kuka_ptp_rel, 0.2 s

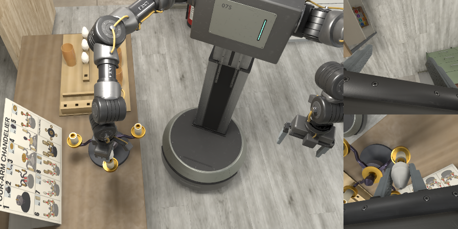R joints 97 21 -120 60 -69 19 -148, 650 -296 220, 0 0 -100, 99 15 0, 34. L joints 133 34 -123 105 -75 32 155, 506 291 444, 0 0 -100, 0 100 0, 110. Torso joints 895. Base. Camera 1109 33 1369, -52 -13 -85, -34 94 6

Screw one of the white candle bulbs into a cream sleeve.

R: PTP_REL {A1 -0.48, A2 -0.09, A3 -0.12, A4 -0.41, A5 0.38, A6 -0.08, A7 -0.16}
R: GRIP(27.6)
L: PTP_REL {A1 -0.02, A2 -0.07, A3 0.01, A4 -0.04, A5 0.00, A6 0.02, A7 0.02}
